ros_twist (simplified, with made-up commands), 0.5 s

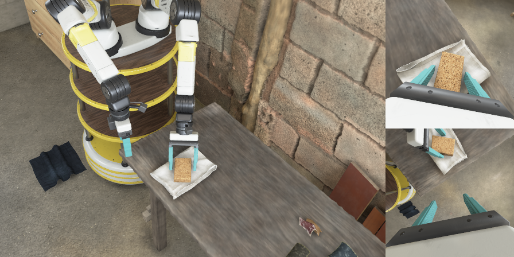R 678 -350 214, 7 1 -100, 96 -28 6, 78. L 758 -150 29, 44 -32 -84, -59 -81 0, 85. Camera 1624 -769 1379, -55 42 -73, 58 82 3

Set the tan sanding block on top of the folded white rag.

right_twist: {linear: {x: 0.000, y: 0.000, z: 0.000}, angular: {x: 0.00, y: 0.00, z: 0.00}}
right_gripper: {position: 0.078}
left_twist: {linear: {x: -0.009, y: 0.006, z: 0.088}, angular: {x: 0.00, y: 0.00, z: 0.00}}
left_gripper: {position: 0.094}
